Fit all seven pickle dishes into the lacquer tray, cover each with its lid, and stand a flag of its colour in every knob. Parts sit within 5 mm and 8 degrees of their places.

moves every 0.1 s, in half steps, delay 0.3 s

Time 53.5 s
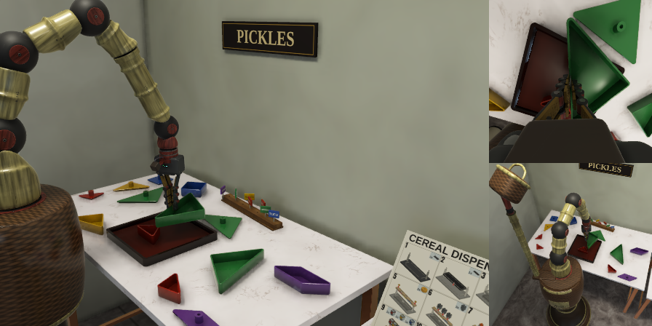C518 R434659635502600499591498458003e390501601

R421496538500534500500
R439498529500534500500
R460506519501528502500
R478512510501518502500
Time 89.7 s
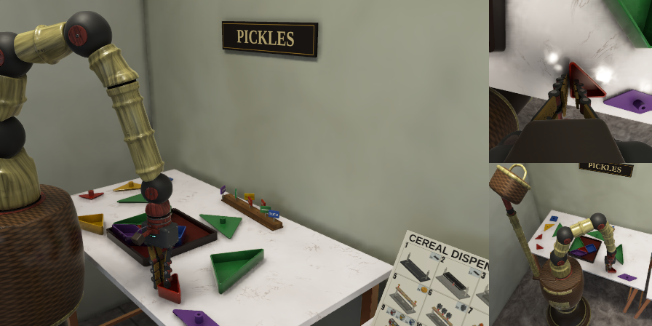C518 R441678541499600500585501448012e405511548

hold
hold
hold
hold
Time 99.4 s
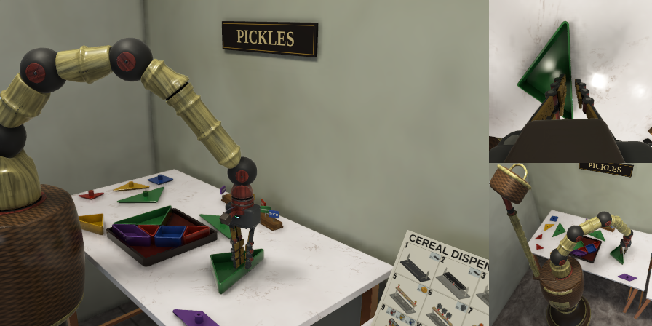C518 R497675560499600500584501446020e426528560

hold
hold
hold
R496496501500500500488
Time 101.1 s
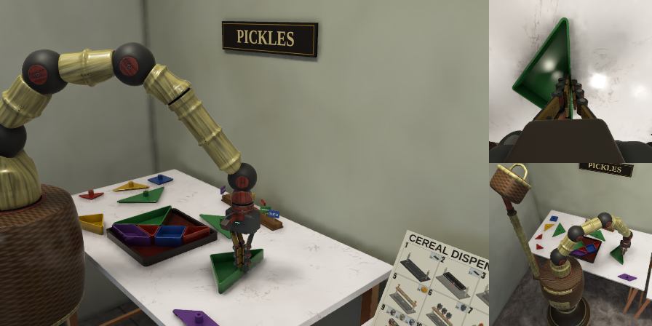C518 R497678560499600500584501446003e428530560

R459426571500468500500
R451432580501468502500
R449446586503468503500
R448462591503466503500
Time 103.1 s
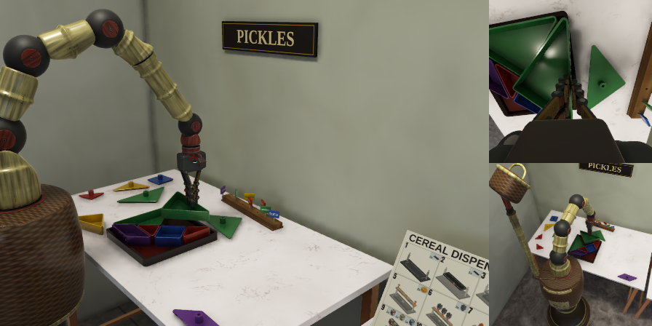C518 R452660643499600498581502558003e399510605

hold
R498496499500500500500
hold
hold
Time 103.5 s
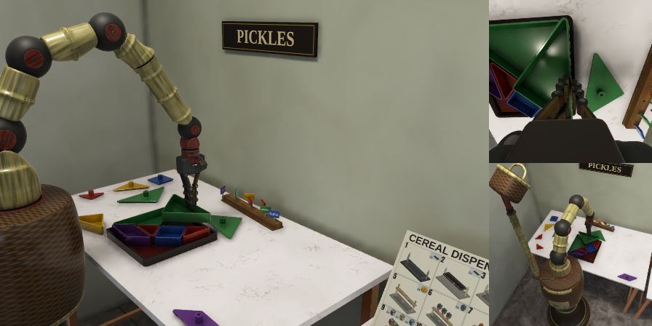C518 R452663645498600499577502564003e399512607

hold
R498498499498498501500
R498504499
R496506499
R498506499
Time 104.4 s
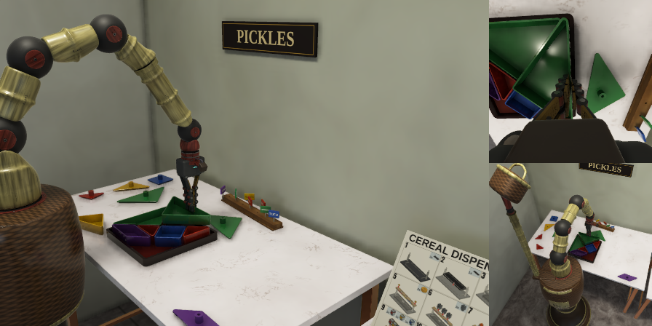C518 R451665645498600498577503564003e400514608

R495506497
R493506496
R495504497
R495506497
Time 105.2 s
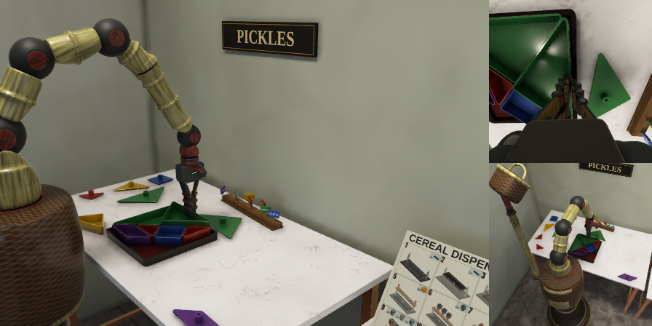C518 R451671644498600498577503564003e402517609

R498506499
R498506499500500500510
hold
R498498499
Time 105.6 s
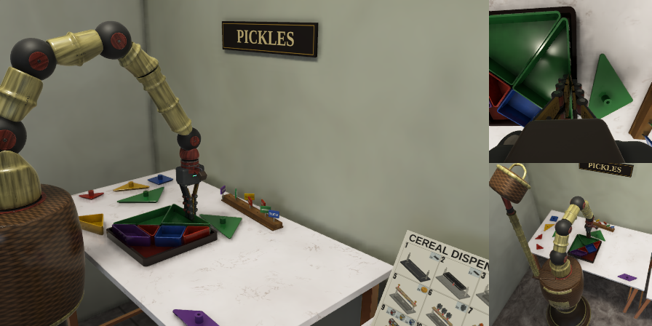C518 R451673644498600498577502564003e403519610

hold
hold
hold
hold
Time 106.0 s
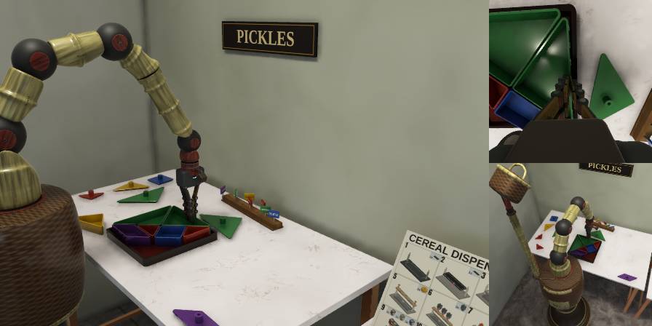C518 R451674644498600498577502564008e403519610

hold
R496488499
R496476499500500500504
R498460499
R494450500
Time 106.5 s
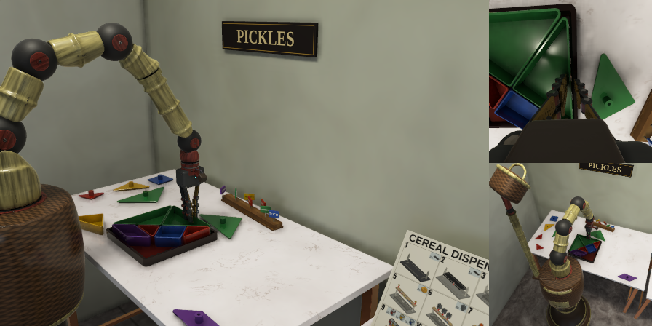C518 R451674644498600498577503564016e403520610

R480456501
R459470501500504500500
R428486501500510500500
R408492504502512499500
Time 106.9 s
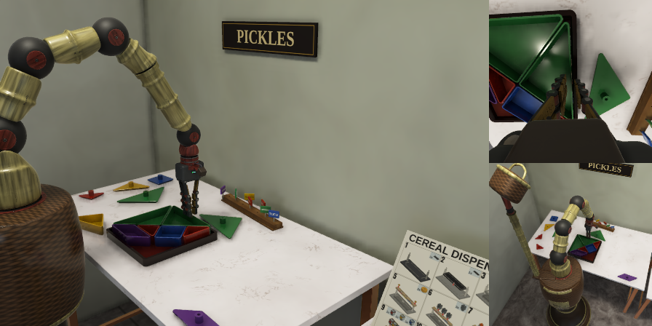C518 R450668644498600498577502564020e400515608

R391496504502514499500
R387496504500516500500
R385496504500518500500
R387498504500518500500
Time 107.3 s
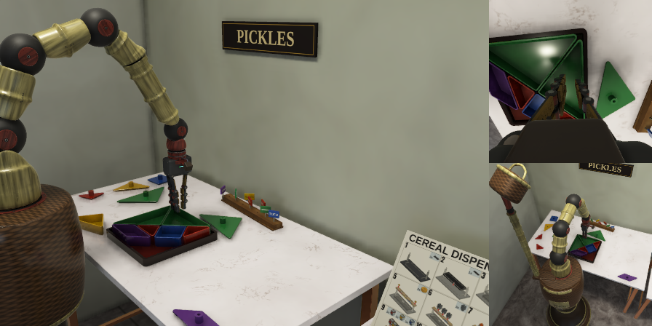C518 R437664645499600499580502560020e392508608

R387498502501518502500
R387498502501518502500
R387496504502518501500
R387498504502518501500
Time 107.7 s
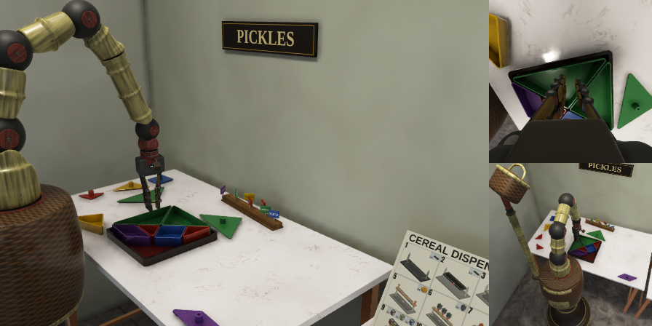C518 R414664646500600499587500549020e380503610

R393496504501518502500
R401498502501516502500
R419498501501512502500
R438500500501510502500
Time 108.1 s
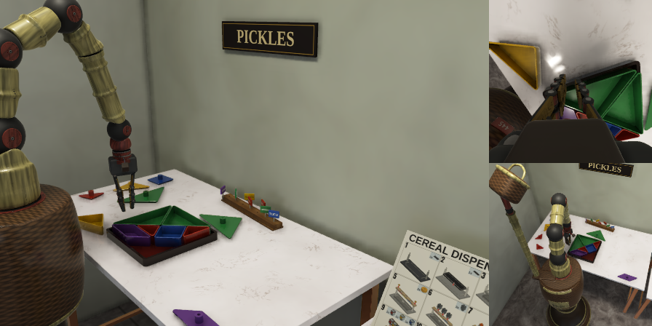C518 R390664647500600500593499537020e367499612

R459508501
R475516499501504502500
R489516499
R498510499
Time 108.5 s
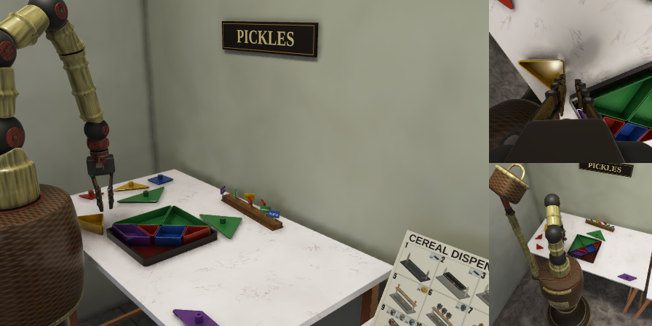C518 R372664648501600500596499528020e357498614

hold
hold
R499496498
hold
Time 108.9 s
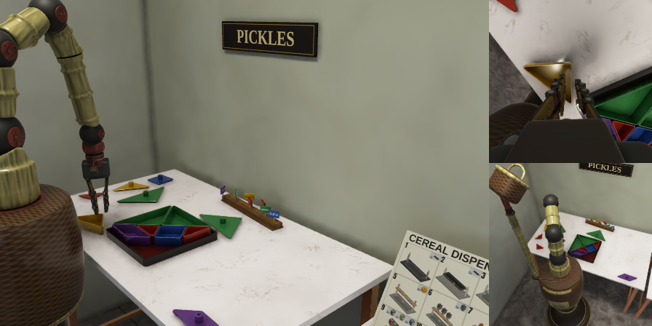C518 R369668648500600500596500526020e356500616

hold
hold
R503498495
hold
hold
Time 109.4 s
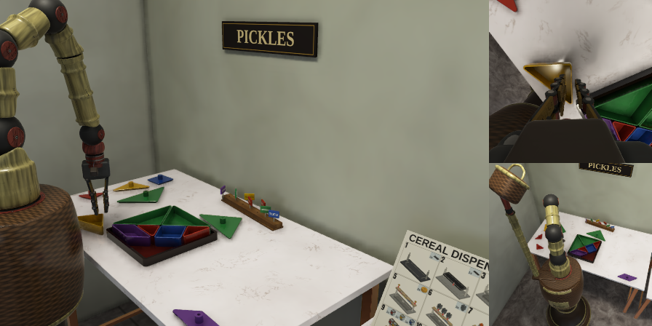C518 R369668648500600500596500527020e356500616

R501496498
hold
hold
R501506498
R501518498
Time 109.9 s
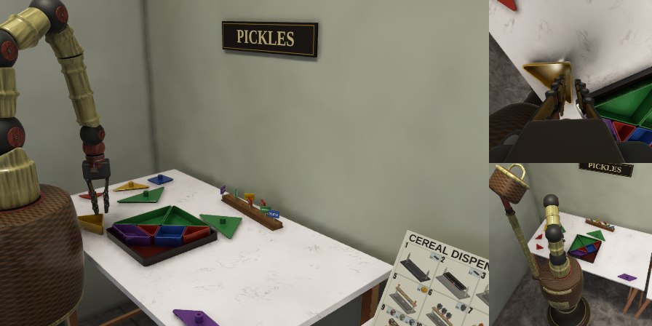C518 R369668648500600500596500526020e356500616

R501528498
R502532499500500500492
R501526498
R501520496
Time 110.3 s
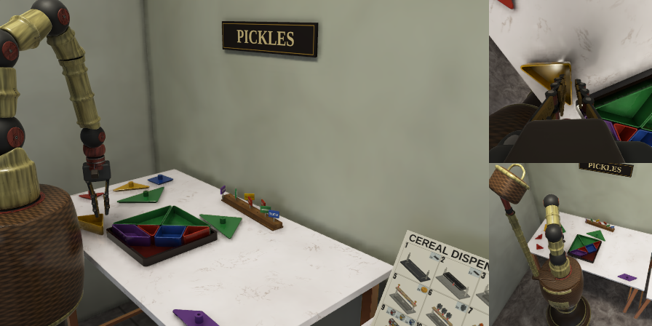C518 R369671648500600500596500526020e357502618

R501512498
R499510498
R499504498
hold
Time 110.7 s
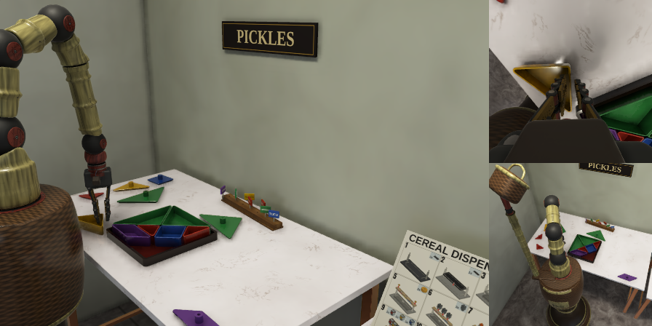C518 R369677648500600500596500527012e359507622

R501498498
R501498496502500499488
hold
R499496498500500500500
hold
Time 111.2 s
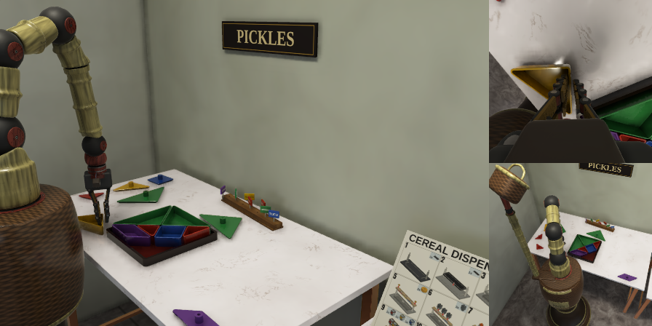C518 R369678648500600500596500527012e359508623

hold
hold
hold
hold
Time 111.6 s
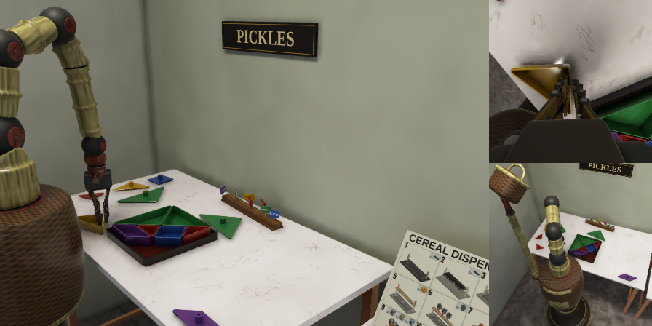C518 R369678648500600500596500527006e359508623

hold
hold
hold
hold
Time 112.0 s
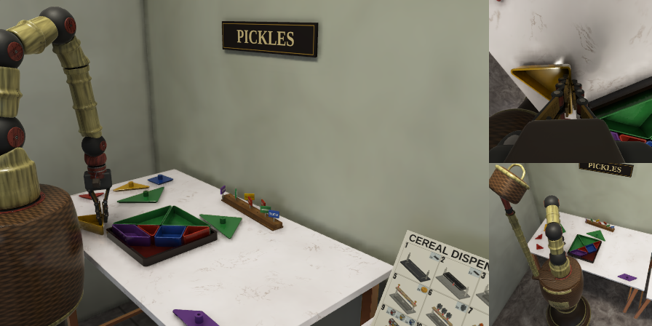C518 R369678648500600500596500527003e359508623

R501490498
R501478498
R501454498
R501434496500502500500
R501424498500512500500
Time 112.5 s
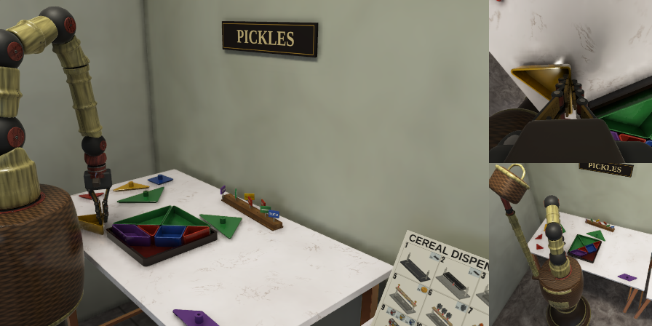C518 R369677648500600500596500526003e359508623

R504430493501524502500
R510452491501534502500
R518474489499538502500
R524488483498540501500
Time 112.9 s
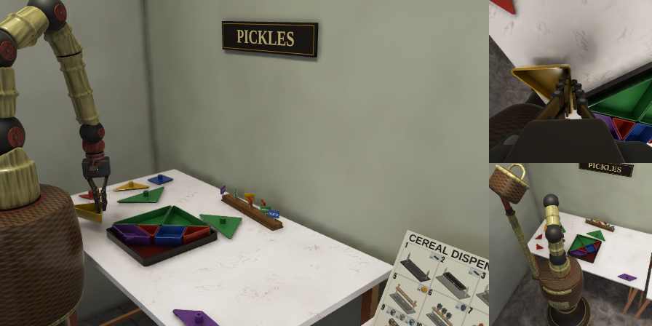C518 R369664648501600501598499521003e356499615

R532494479500540500500
R537496469500540500500
R543496466500540500500
R546496463500540500500
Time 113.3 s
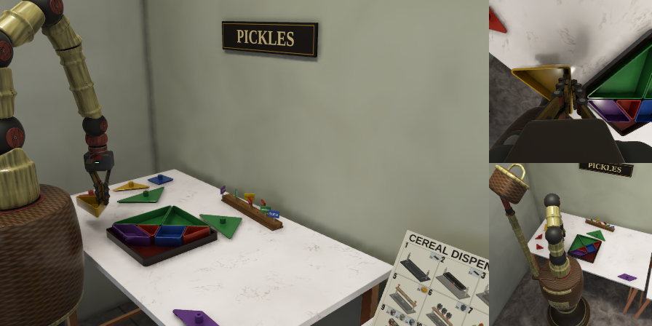C518 R374660645500600500599500489003e357494609

R548496462500540500500
R546496463500540500500
R543496461500540500500
R543498459500540500500
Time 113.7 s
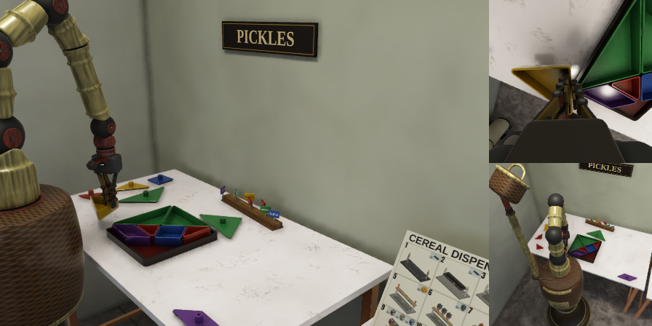C518 R384660638500600501592500461003e363494604

R541498460500540500500
R540496458500538500500
R538496457500538500500
R536496457500540500500
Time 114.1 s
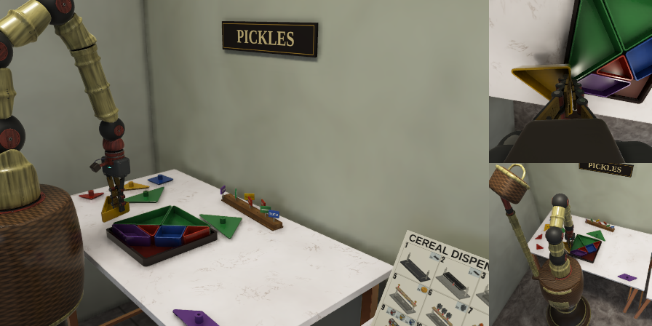C518 R393660630499600501576501435003e368493600

R534496456498540499500
R532496456498540499500
R529496455500540500500
R527496453500540500500
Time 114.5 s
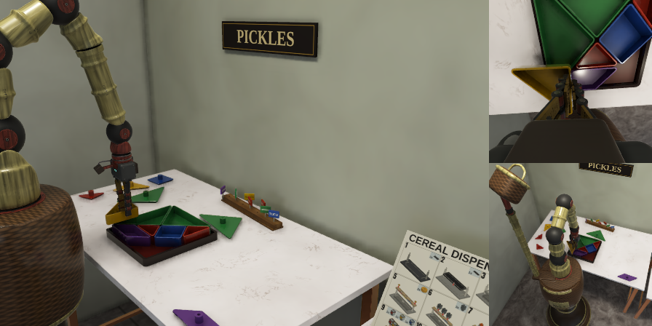C518 R399660622499600501558501418003e372493596

R524496452500540500500
R522498451500540500500
R521498449500540500500
R519496449500540500500
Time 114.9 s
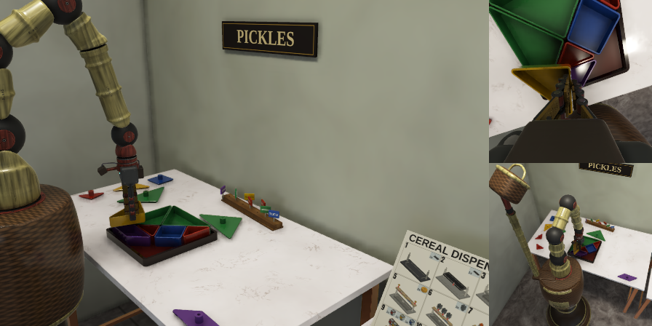C518 R406660611500600501528501404003e376493590

R518494452499540498500
R516496452499540498500
R515496455500540500500
R511496458500538500500
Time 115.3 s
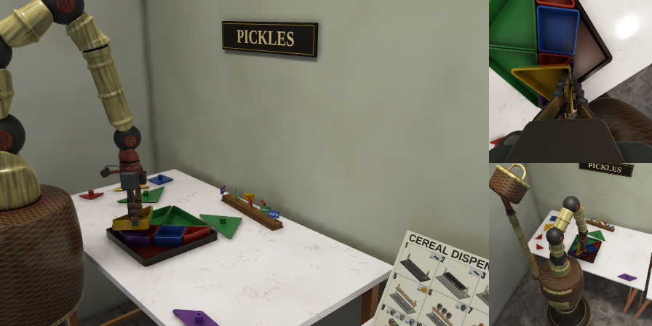C518 R411660601500600501498501400003e379493584

R510496462498538501500
R508496467498540501500
R507496471500540500500
R504496476499540498500
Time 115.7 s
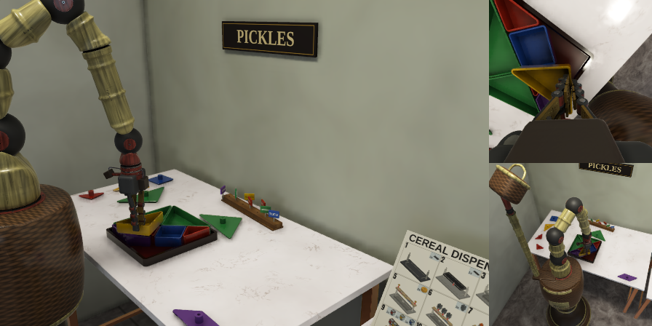C518 R413660593500600501473501404003e381492580

R503496481499540498500
R502496485500540500500
R501498489500538500500
R500506494499532498500
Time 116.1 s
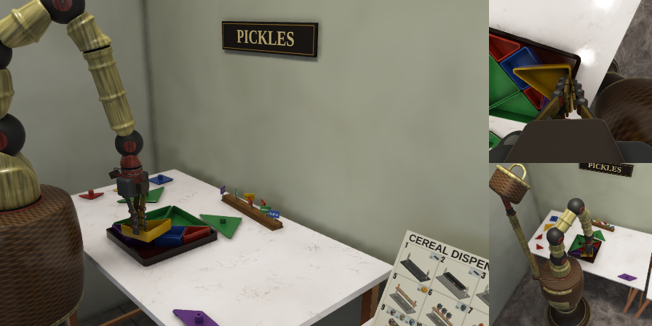C518 R415660587500600501446501416003e382492576

R497514497499524498500
R498514499502514499500
R498510499502506499500
hold
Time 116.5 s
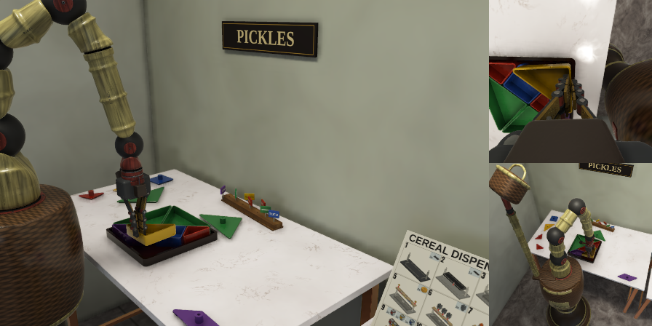C518 R416661585501600500426501433003e384493575

hold
hold
hold
hold
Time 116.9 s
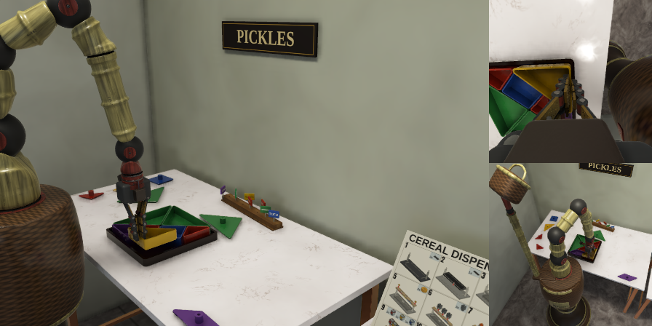C518 R416664585501600501423501436003e386495576

R496496501
R494496502
hold
hold
hold
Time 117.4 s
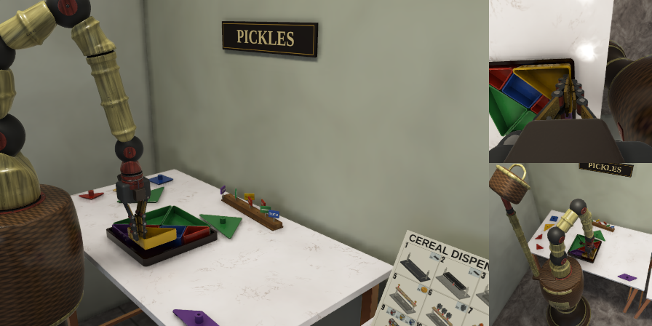C518 R415664585501600501423501436003e386495576

R498498501
R498504501
R498508501
R498508501
R500508500
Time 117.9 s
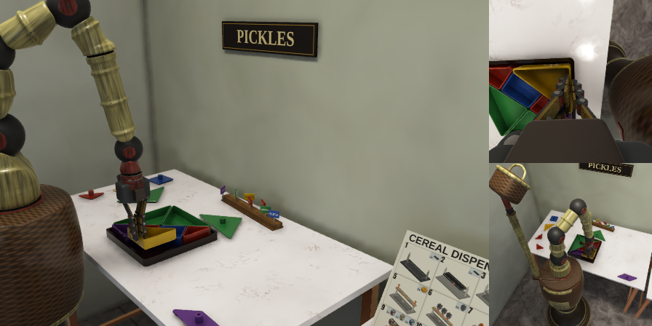C518 R415664586501600501423501436003e386495576

R498508501
R498506501
R496506501
R496508501
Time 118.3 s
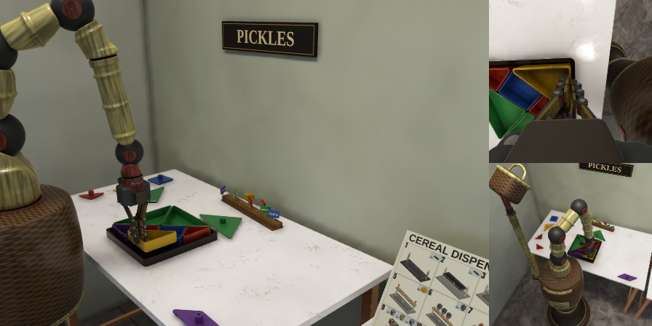C518 R415667586500600501423501436003e388497577

R497508503
R499506502
R499506502
R498508501
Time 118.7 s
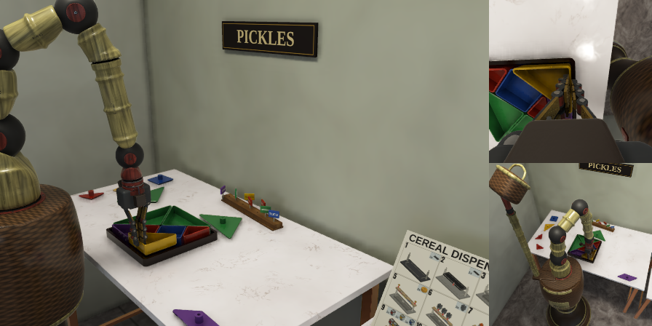C518 R415669586500600501423501436003e390499578

R498508501
R498508499
R498506499
R498506499
